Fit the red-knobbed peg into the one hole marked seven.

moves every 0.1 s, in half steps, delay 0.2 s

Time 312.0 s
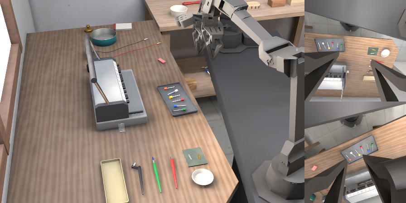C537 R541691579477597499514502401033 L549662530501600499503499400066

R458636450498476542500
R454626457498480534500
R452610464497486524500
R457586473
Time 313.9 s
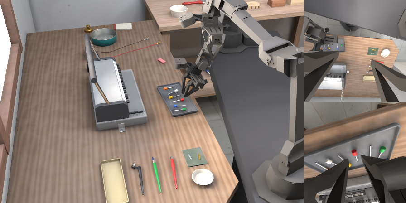C537 R528732567450586493529508405026 L549662530501600499503499400066

R491508490
hold
hold
hold
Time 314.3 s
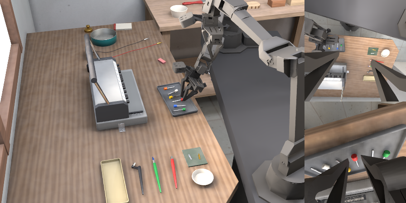C537 R527736567450587492530508405026 L549662530501600499503499400066

hold
R493488492496500501474
hold
hold
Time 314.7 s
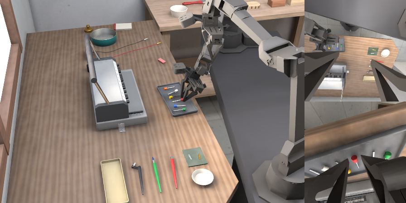C537 R527736567450587492530508405026 L549662530501600499503499400066

R495488491
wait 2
R488450487489500503500
R476414484481500506500
R451386481475500506500
R422366477468500505500
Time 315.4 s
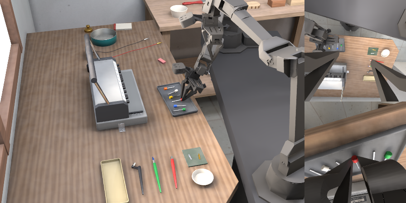C537 R527737567451587492530508405011 L549662530501600499503499400066

R398386478468502503500
R383414479469502501500
R375426479471504500500
R372434478471504500500
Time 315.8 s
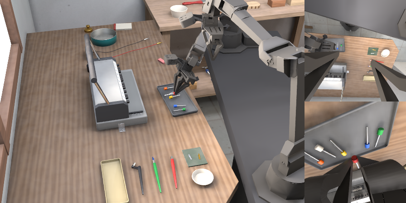C537 R517727566451586484530499405011 L549662530501600499503499400066

R373450480475504499500
R375460481477504501500
R386466482
R401472484
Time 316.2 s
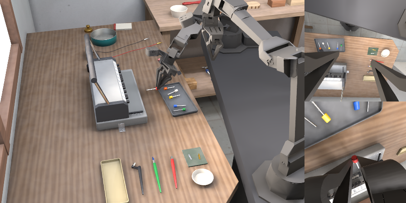C537 R499719563452584474529487405011 L549662530501600499503499400066

R425478487
R447482489496502501500
hold
hold
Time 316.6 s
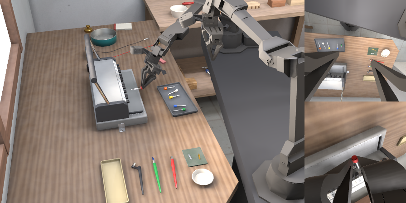C537 R486718561452583471528483405011 L549662530501600499503499400066

R490480495
hold
hold
hold
hold
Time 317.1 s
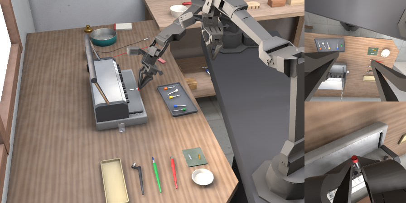C537 R483718560452583472527483405011 L549662530501600499503499400066

R486476494
R477472492
R472470490
R471472492
R475476493
R480478496
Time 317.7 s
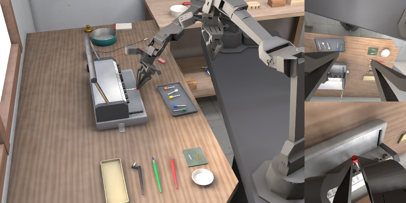C537 R481717560452583471527483405011 L549662530501600499503499400066

R486478496
hold
hold
hold
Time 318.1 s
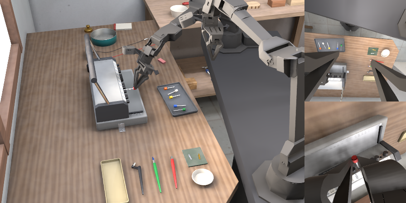C537 R479717559452583472527483405011 L549662530501600499503499400066

R491478497495502506500
R488478495495504506500
R486478494
R485478492
R482478495
R479476498497500505500
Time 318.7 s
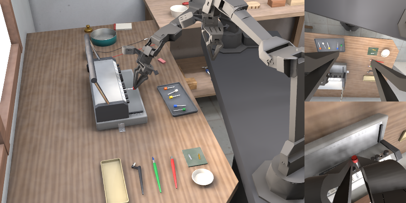C537 R478717559452583472526483405011 L549662530501600499503499400066

hold
R476472503
hold
hold
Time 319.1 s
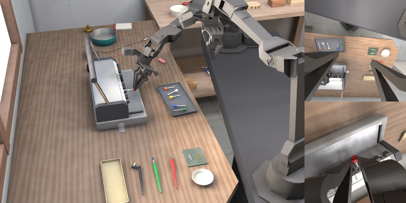C537 R479718558452583472526483405011 L549662530501600499503499400066

R489450497492500509500
R500434492490498509500
R503428495
R502426501492500507500
R505420503491498505500
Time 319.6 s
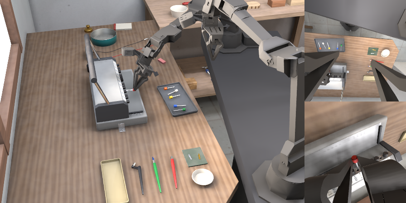C537 R479718558453584472526483405011 L549662530501600499503499400066

R507420502
R507426504
R505432503
R501452502495500504500
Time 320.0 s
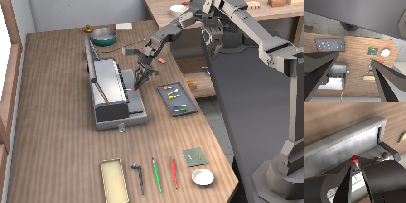C537 R480717559454584472526483405011 L549662530501600499503499400066

R495472497497500503500
R493474496
R488474495
R486476494
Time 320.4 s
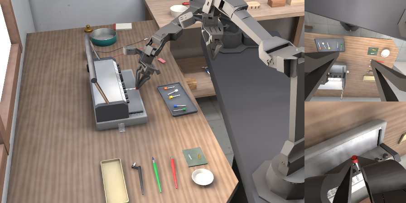C537 R481717560455585472526483405011 L549662530501600499503499400066

R484480496
hold
hold
hold
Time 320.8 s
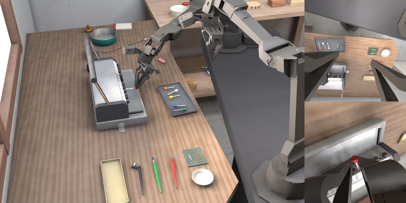C537 R480717559454584472527483405011 L549662530501600499503499400066

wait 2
R490480495
R488480493
R486482494
R486480496
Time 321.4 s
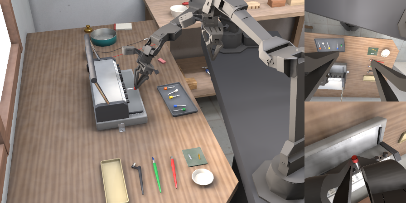C537 R480717559454584472526483405011 L549662530501600499503499400066

R486480496
R484478496496500501500
R483478499498502499500
R479476500499502498500
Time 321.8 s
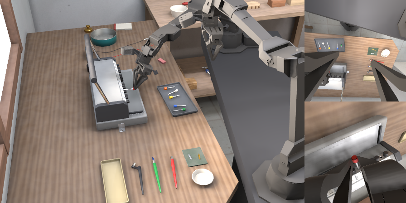C537 R478717559454584472527483405011 L549662530501600499503499400066

R480476502498502499500
hold
hold
hold
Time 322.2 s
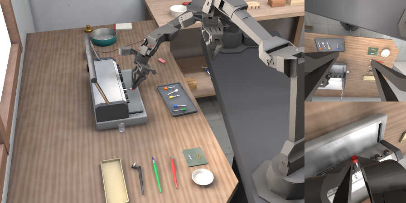C537 R477717559456585473526483405011 L549662530501600499503499400066

R481476508497502505500
R474474512
R469474514497504505500
R466474512
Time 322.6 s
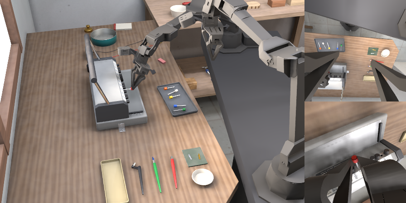C537 R477717559457586473526482405011 L549662530501600499503499400066

R466476510
R462476511
R457476511
R457476511
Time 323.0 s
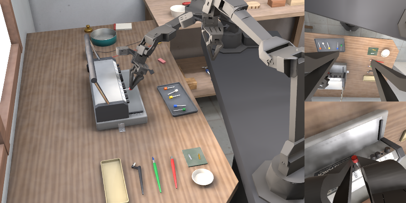C537 R475717558457586473525483405011 L549662530501600499503499400066

R470476505
R484478501497502503511
R489480499
hold
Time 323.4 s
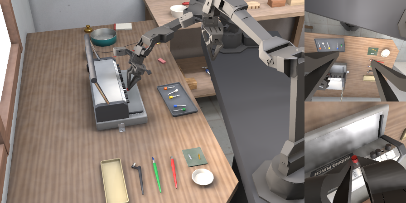C537 R472717558457586473525482405011 L549662530501600499503499400066

hold
R497474497
R513452494493498506500
R529432491490498509500
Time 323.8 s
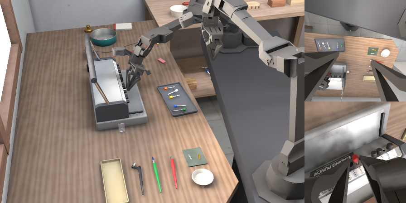C537 R472717558457586473525483405022 L549662530501600499503499400066

R535426492
R527412492
R515414494
R504422493
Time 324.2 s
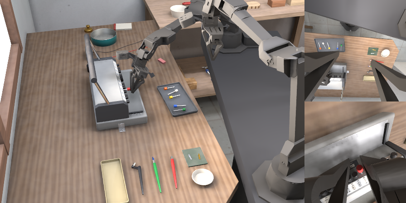C537 R476719558458586473525483405022 L549662530501600499503499400066

R492448494492500507500
R484474496495500504500
R485480498
R485486500
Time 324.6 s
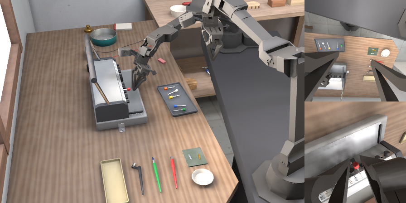C537 R477718558457586473525482405022 L549662530501600499503499400066

R490488501499500502500
hold
hold
R495480497497500503479
